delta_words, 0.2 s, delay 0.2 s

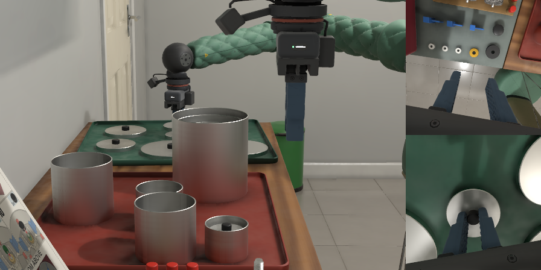R -72 452 1907, 0 100 0, 27 0 96, 17. L 114 192 828, 0 100 0, 9 0 100, 38. Base. Camera 479, 0 24 97, 100 0 0

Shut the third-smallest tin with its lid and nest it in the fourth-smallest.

R right 1 up 62 near 10 close 17 B500500500
